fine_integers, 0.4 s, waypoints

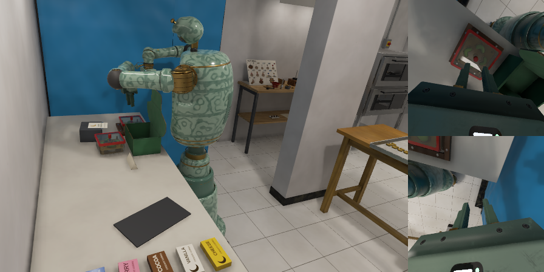R 422 -340 220, 1 0 -100, 88 -48 0, 31. L 432 -77 169, -8 -11 -99, -81 59 0, 28. Base. Camera -213 1455 715, 11 -91 -40, -98 -16 10
42184,-33956,21951,27018,16019,115,3112,43196,-7738,16942,13682,-26952,890,2787,0,0,0

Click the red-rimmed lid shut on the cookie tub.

done
